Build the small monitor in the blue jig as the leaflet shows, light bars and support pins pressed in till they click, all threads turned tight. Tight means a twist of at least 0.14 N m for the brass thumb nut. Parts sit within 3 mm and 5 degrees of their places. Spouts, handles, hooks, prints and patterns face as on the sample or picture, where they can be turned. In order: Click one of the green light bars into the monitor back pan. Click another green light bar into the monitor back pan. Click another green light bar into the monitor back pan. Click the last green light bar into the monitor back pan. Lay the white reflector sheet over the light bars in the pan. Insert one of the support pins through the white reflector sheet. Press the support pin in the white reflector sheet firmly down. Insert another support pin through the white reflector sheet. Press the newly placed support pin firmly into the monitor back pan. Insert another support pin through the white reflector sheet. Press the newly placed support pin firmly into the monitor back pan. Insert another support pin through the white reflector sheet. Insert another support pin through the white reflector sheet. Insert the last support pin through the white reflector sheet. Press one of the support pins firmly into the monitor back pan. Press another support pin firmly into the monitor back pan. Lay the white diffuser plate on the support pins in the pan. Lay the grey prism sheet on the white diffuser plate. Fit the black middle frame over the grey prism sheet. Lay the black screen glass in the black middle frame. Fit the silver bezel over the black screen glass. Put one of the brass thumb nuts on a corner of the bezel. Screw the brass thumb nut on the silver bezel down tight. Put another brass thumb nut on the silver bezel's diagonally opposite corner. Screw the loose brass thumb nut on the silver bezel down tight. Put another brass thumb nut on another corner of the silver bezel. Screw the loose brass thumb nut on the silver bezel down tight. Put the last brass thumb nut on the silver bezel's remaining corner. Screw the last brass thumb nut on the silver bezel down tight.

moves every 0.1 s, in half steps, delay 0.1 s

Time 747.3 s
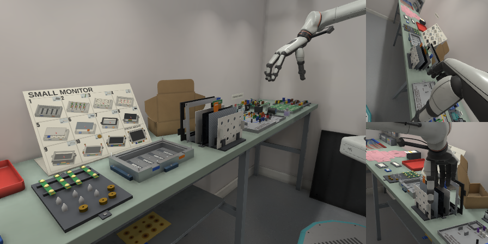C515 R630514517500600501401500485137t521485675i530648677m506649678r482650673l460647646e717445439

hold
Ri499500500m500497500
Ri497500500m500473498r500485502l500497502
Ri494500500m501437479r501441491l502469509
Ri493500499m502423446r502416458l509424494
Rm503444439r503428424l511413455
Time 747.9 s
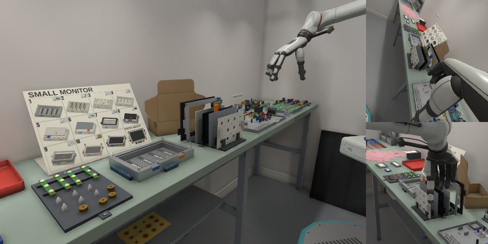C515 R630514517500600501401500485119t521485675i525648677m506601667r483609671l461628653e717445439

Rm502476456r501466433l506444432
Rr501494464l502483451
Rm500498491l501501480
Ri499501500m500500493r501501497l501502494
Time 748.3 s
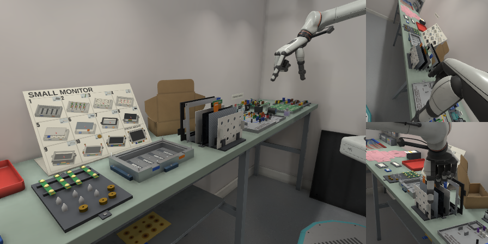C515 R630514517500600501401500485097t521484675i522643678m509562612r485557596l469554591e717445439

R494502492t500506501i499496500l501502495
R485506482500498500500t500511501i500490500l500501496
R469512465500496500500t500513501i500488500
R452518446500494500500t500513500i500489500
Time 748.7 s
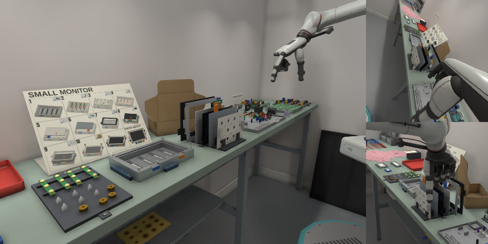C515 R628515514500600501401500484085t522493676i521635678m509562605r486557594l470556585e717445439

R444522432500492502500t500513500i500488500
R439522424500492502500t500513500i500488500
R439524422500492502500t500513500i500489500
R441522420500492504500t500512500i500488495
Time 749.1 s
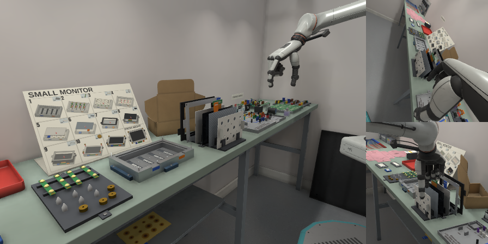C515 R615520499501600501402501479061t522509677i521620678m509562605r486557594l469555585e720445440

R443524418498492504500t500510499i500488489
R443522418498492504500t500509494i501488482
R445522418498492504500t500510486i502489483
R447522416498492504500t501509484i502490490
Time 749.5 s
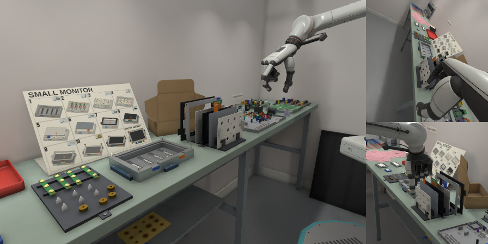C515 R602525482500600501404500473039t522523673i522604663m509562605r486557594l469555585e721445444

R447522416498494504500t500503491i502490496
R447524414498494504500t501505490i501494499
R449522414498492504500t502510494i501495500
R451522416498492504500t502511495i500496500
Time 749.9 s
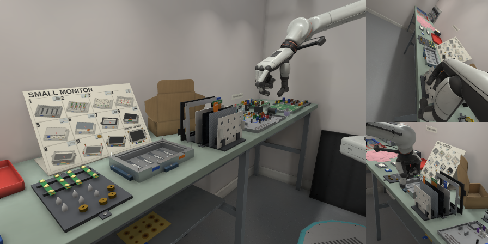C515 R590530463500600500405500467025t523531658i524593656m509562605r486557594l469555585e717444448

R451522414498494504500t501509499
R451520414498494504500t500505500
R453520414498494504500t500502500
R453522412498494504500t500501500
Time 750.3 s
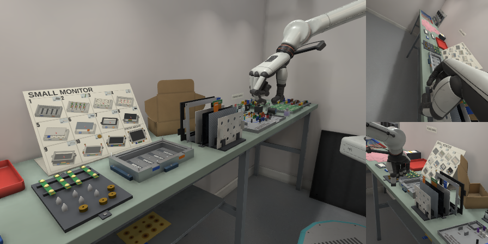C515 R579535444499600500407499462013t524542655i525591657m509562605r486557594l469555585e709444451

R453520414498494504500t500500499i500496499
R451520414498494502500t501508496i502489496m500500497r500500497l501501497
R451522414498494502500t501502499i501497499m500501500r500499500l501500500
R453522414498492504500t500500501i499503501m500500501r500500501
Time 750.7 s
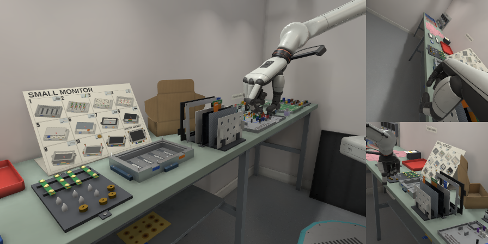C515 R569540425499600500409499458006t524546653i526584655m509562603r486557592l470556583e697445450

R453520414496492504500i499506502
R453520414496494504500
R451520414498494504500
R451520414498494504500
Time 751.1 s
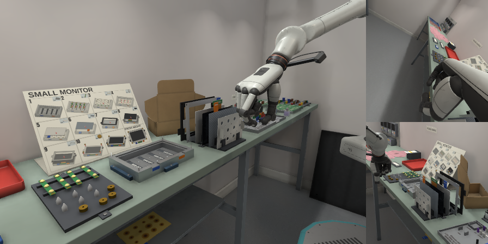C515 R558545406498600500412498453011t524544655i525589656m509562605r486557594l470555585e684448446

R451520414498494504500
R451522416498494502500
R451520418496494502500
R451520420496494504500
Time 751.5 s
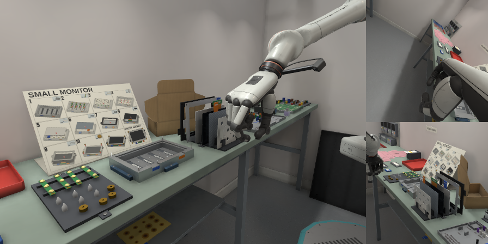C515 R547550387498600500414498449011t524544655i525589656m509562605r486557594l470555585e670454439

R462514437498494504500
R475508459
R485502478
hold
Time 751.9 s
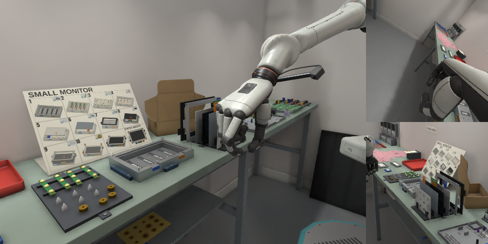C515 R539554374498600499416498446011t524544655i525589656m509562605r486557594l470555585e660462432

hold
hold
hold
hold
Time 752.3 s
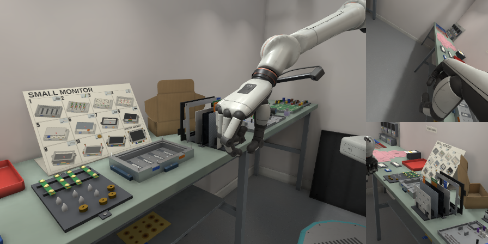C515 R539554374497600499416496446011t524544655i525589656m509562605r486557594l470555585e659462432

hold
R502496504
hold
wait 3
B501503498
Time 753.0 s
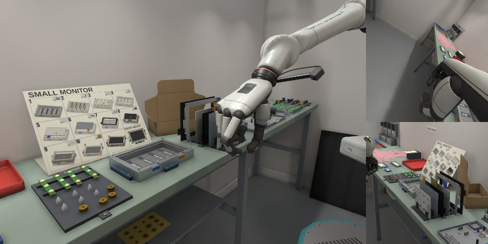C515 R539553374496600499416496446011t524544655i525589656m509562605r486557594l470555585e659462432

B503508494
B506514490
R502498500 B509519487
B511525483
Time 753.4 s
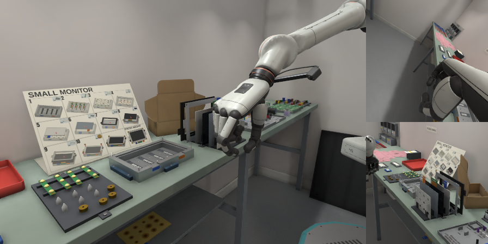C515 R536553374496600498414496448011t524544655i525589656m509562605r486557594l470555585e658462429

B513529479
B515534476
B517538473
B519543470
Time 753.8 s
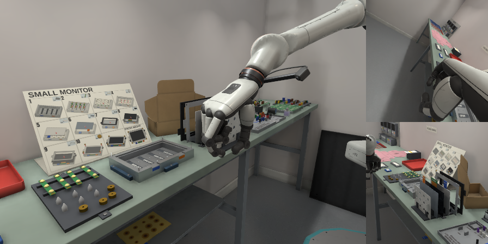C515 R527553372496600499411496454011t524544655i525589656m509562605r486557594l470555585e653462420

B521547466
B522550464
B524553462
B526556460
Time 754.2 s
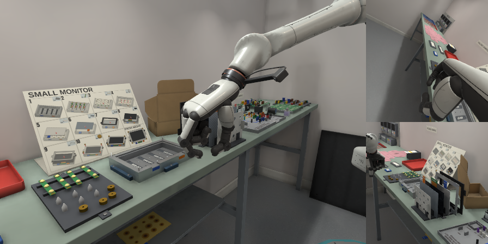C515 R513553371496600499407496464011t524544655i525589656m509562605r486557594l470555585e644462406

B527559458
B529562455
B530563454
B530564454
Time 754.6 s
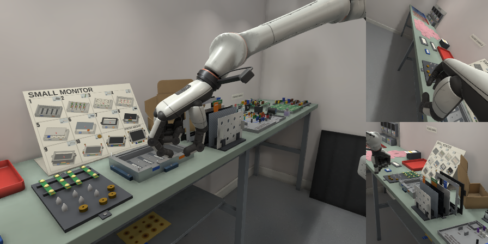C515 R495553372496600500403496476011t524544655i525589656m509562605r486557594l470555585e630462390

B531566453
B531566452
B531566453
B530566453
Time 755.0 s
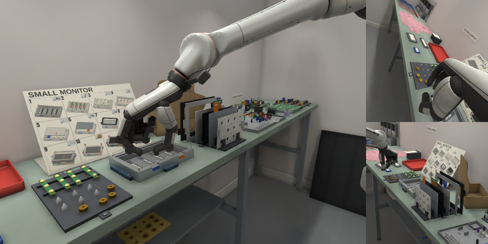C515 R476553376496600500400496491011t524544655i525589656m509562605r486557594l470555585e612462374

B530564453
B530564453
B529562455
B528561456
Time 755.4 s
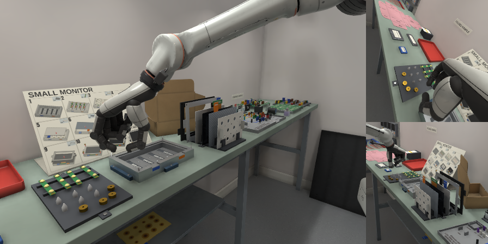C515 R458553382496600501400496505011t524544655i525589656m509562605r486557594l470555585e592462361

B527558458
B525555461
B524552463
B522549465
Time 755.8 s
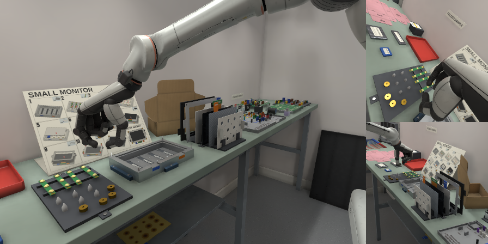C515 R443553390496600501402496518011t524544655i525589656m509562605r486557594l470555585e573462352

B520545468
B518541471
B516536474
B514532477
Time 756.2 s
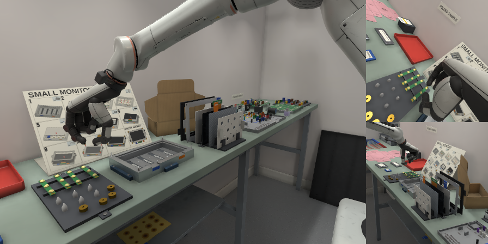C515 R432553397497600502404496527011t524544655i525589656m509562605r486557594l470555585e558462346

B512527480
B509521485
B507516488
B505512492
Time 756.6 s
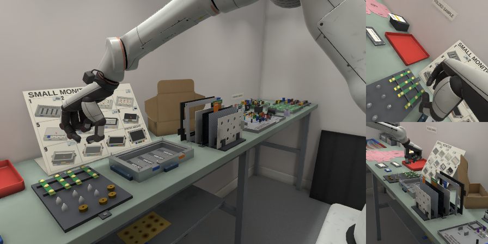C515 R427553402497600502405496532011t524544655i525589656m509562605r486557594l470555585e548462344

B503507496
hold
hold
hold
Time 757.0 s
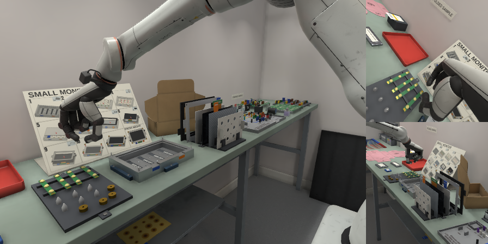C515 R425553403497600502406496533011t524544655i525589656m509562605r486557594l470555585e545462343

hold
hold
R503502500
R503514500e500518500
R503532500e500536500
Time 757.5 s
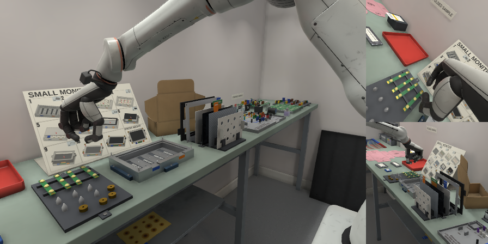C515 R425554403497600502406496533011t524544655i525589656m509562605r486557594l470555585e545462343

R503546500e499544502
R502548501e498544503
R503544500e499542502
R504538501e500540500
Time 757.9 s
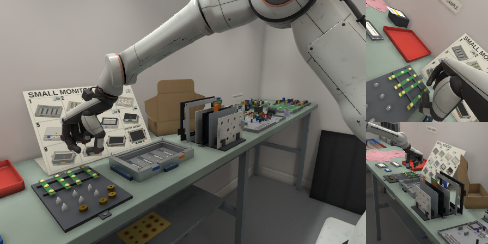C515 R425565403497600502406496533011t524544655i525589656m509562605r486557594l470555585e545471343

R503526500e501538498
R502512501e501526498
hold
hold
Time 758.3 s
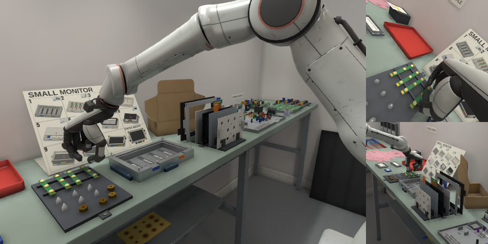C515 R425570403497600502406496533011t524544655i525589656m509562605r486557594l470555585e545478343

hold
R503500500
hold
R504502505
R505508514
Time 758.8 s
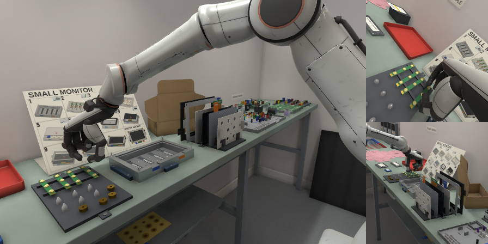C515 R425570403497600502406496533011t524544655i525589656m509562605r486557594l470555585e545478343

R507512518
R505512516
R504504508
R503500502
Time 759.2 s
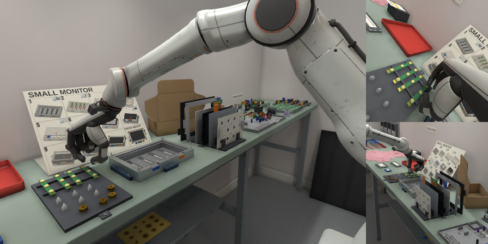C515 R426573406497600502406496533011t524544655i525589656m509562605r486557594l470555585e544480345

hold
hold
R502514497
R502528494500498503500
R502532494
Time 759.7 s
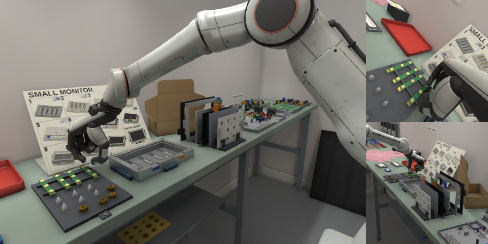C515 R426574406497600502406496533011t524544655i525589656m509562605r486557594l470555585e544480345

R502522497t500505500i500497500
R501512498t500508500i500495500
R503506500t500507500
Ri500495500
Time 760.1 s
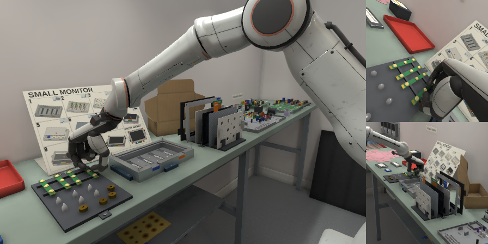C515 R426579405496600502406495532006t524548655i525587657m509561605r486557594l470555585e543481346

Ri501495500
Rt500501500i501495500
Rt500502500i501495500
Rt500503500i500495500
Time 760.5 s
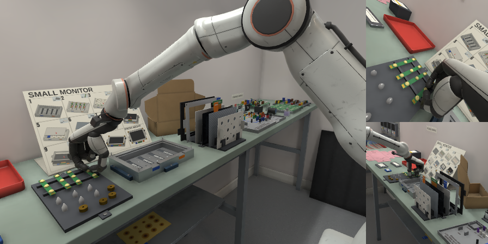C515 R426579405496600502406495532000t524552655i526582657m509561605r486557594l470555585e543481346

Rt500504500i500495500
Rt500499500i500498500
R503496500t501503498i501497498m500500499r500500499l500500499
R504490501t501506496i501494496m500500496r500500496l500500496
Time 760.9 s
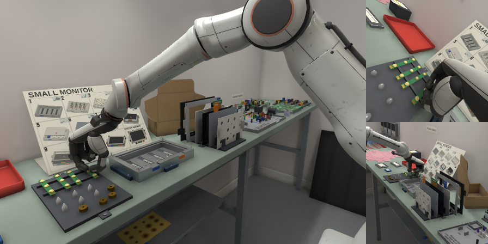C515 R426579405495600502406495532000t524553656i526579657m509561605r486557594l470555585e543481346

R512472504t501509495i501492495m500500495l501500496
R527454510m500500495r500500496l501501496
R552444521499500502500t501507497i501494497m500500495r500500496l501501496
R573444529t501506497m500500496r500500496
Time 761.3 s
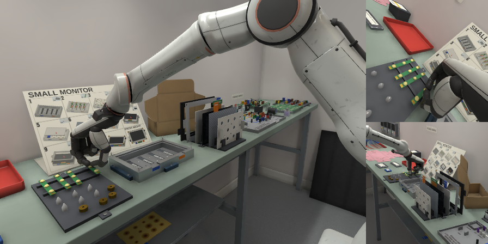C515 R429574406495600502406495532000t524553655i526579657m509562600r486557590l470556581e546478345

R587460534497500500500t501507497m500500496r500501496l501501497
R596482535t501508496i501493496m500500496r500501496l500501497
R597508537497498500500t501509496i501492496m500500496r500501496l500501497
R590530533t502510495i502491495m500500496r500501496l500501497
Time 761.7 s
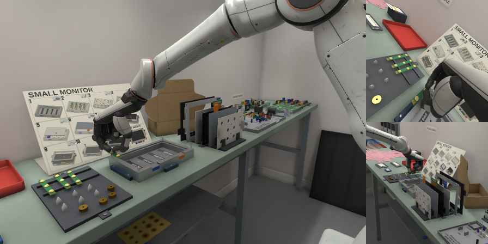C515 R446566413494600501406494533000t524553655i526579657m509562595r486558585l470557577e558471343

R565548526496500499500m500501497l500501497
R539554514m500501497r499502498
R519548504t501508496i501492496m500502498r499502498l500501498
R506530502501500498500i501493497l500501499
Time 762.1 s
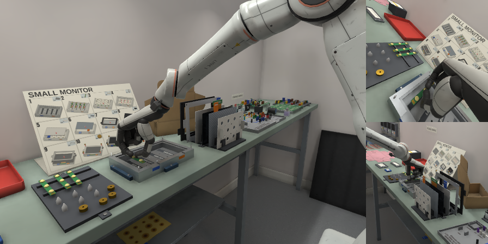C515 R460575418493600499405494532000t524553655i526579657m509562590r486559581l469559573e562470345

R503514500i501492496r500502499
Rt501506497i501495497
Rt500505498i501496498
Rl501500501
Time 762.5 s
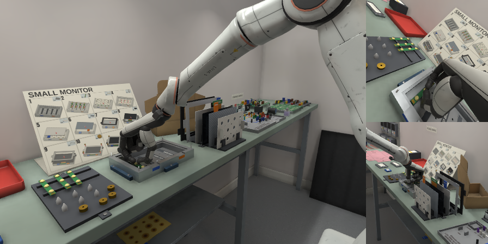C515 R461580419494600499405495532000t524553655i526579657m509564589r486561579l469560572e561471347

R501498498502500501500m500500501
R501498498506498505500r499500501
R501498498510494507500
R502500501508496506500
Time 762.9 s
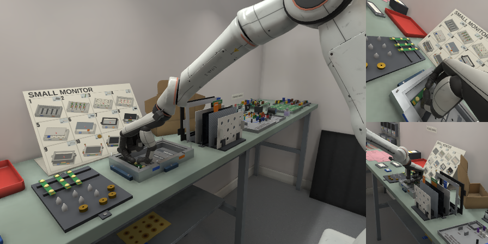C515 R461580419493600501405493531000t524553655i526579657m509564590r486561580l469560573e562471346

hold
R503502500
R501502498
R503504500498496499500
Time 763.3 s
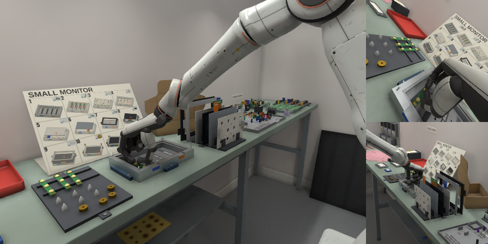C515 R461580419490599505405489529000t524553655i526579657m509564590r485561581l469560573e562470345

R502504501497492498500
R502506501497490498500t501504498
R502510501497490498500t501505498i501495497
R503522500i501494497r500500499
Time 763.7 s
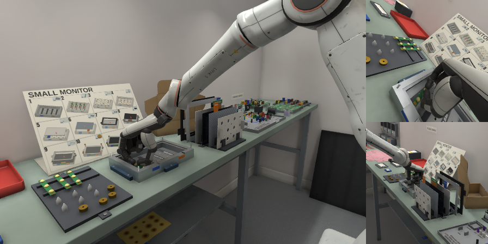C515 R461581419491600503404491525000t524553655i526579657m509564590r485561581l469560573e561472347

R503532500t501506498i501493497m500500499
R504534498t501508497i501492497
R502532497500500497500t501509497i501492497
R502522497498504496500t501510497i501491496
